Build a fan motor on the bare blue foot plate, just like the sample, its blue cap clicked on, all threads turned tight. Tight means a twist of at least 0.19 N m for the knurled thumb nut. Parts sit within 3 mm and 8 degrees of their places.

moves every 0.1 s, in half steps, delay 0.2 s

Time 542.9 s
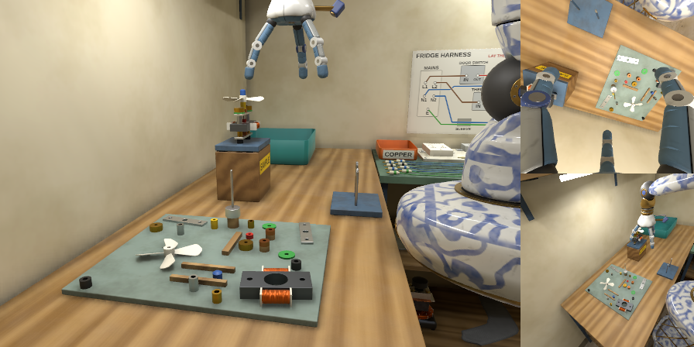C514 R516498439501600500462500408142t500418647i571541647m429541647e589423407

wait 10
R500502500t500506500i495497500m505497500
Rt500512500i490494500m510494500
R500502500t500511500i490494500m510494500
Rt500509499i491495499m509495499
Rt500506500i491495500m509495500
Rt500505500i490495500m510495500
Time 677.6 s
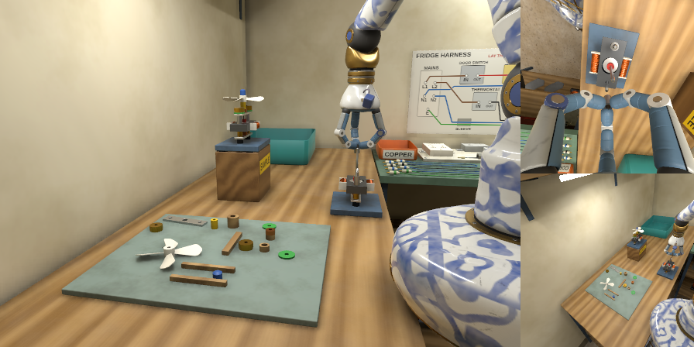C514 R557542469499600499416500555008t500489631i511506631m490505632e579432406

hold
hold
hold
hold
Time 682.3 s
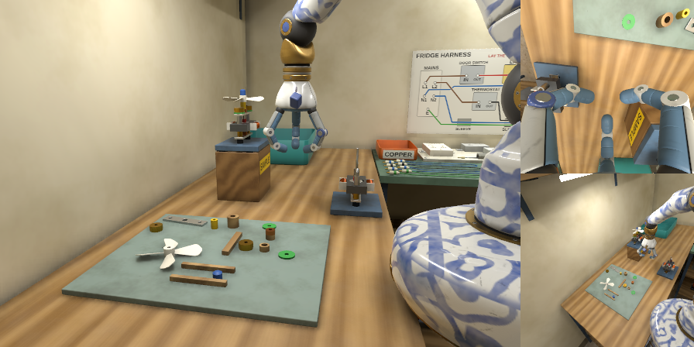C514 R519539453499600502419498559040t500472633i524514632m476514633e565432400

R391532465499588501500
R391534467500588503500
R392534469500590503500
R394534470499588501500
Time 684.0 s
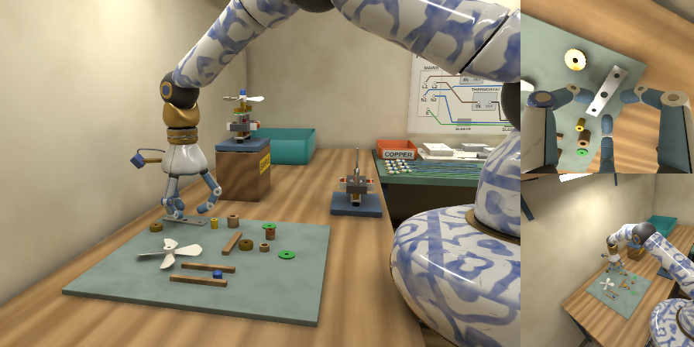C514 R462568436500600500538500592040t500472633i524514632m476514633e522465397

R499510501
R499510501
R499510501
R500510500e500506508
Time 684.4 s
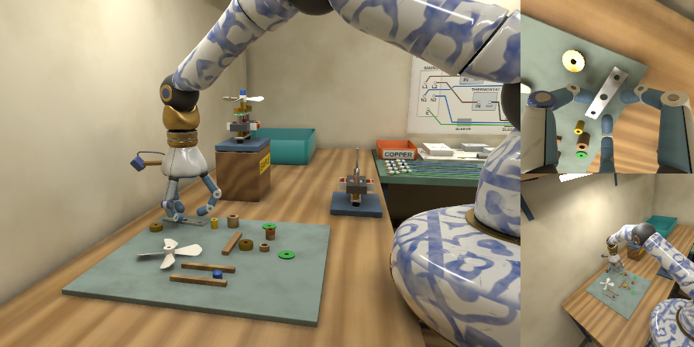C514 R462570436500600500538500592040t500472633i524514632m476514633e521466397

R500512500
R500512500
R500508500
R500500500
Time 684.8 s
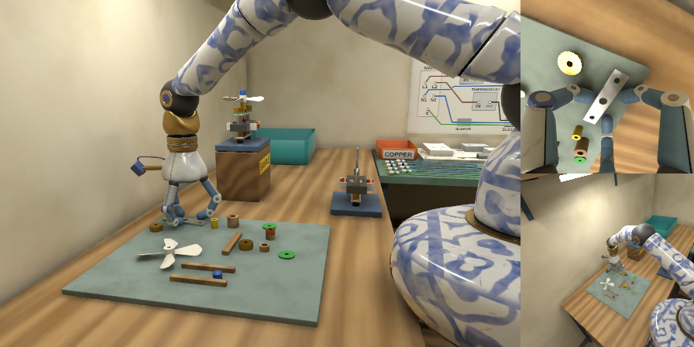C514 R462572436500600500539500592040t500472633i524514632m476514633e521467399

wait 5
Rt500503500i499500500m501500501
Rt500506500i494497500m506497500
Ri491495500m509495500
Rt500504500i494497500m504497500
Rt500498500i496497500m504497500
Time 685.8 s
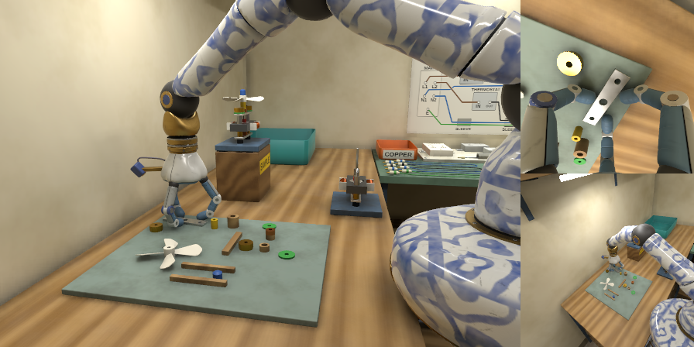C514 R462573436500600500538500592036t500475633i523513632m477513633e521467399

R500502500t500499499i499499499m501499499
Rt500502498i497497497m504497497
Ri497498497
Rt500504499i496497498m504497498
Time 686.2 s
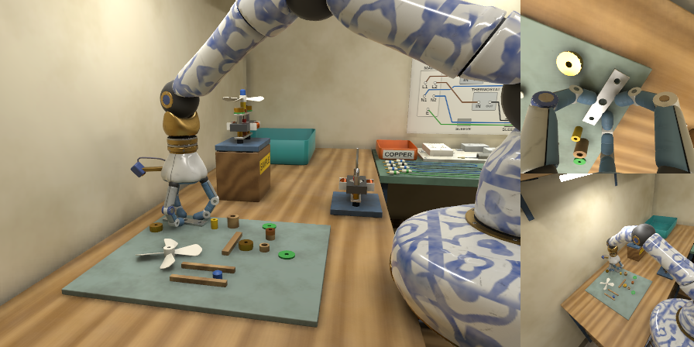C514 R462573436500600500538500592027t500475632i517510632m483510632e521467399

Rm504497498
R500502500t500505499
hold
Ri498496498m501496499
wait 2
R507484502
R518466505500498500500
R545448513500482500500m502497498
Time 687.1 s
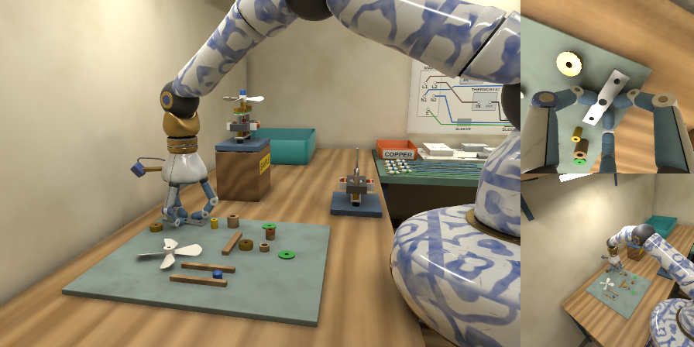C514 R462573436500600500538500592023t500477632i514510631m486510631e521467399

R571438521497462500500
R592442526497448500500
R604450530496440498500
R609454530496436498500
